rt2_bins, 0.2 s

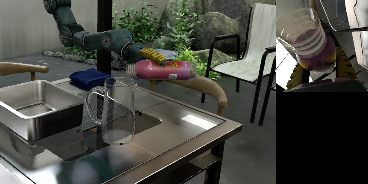R 607 -14 249, 95 7 -30, -30 16 -94, 61. Camera 1356 -920 605, -64 68 -34, 72 70 4

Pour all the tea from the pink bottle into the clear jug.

0 129 127 130 135 125 125 95
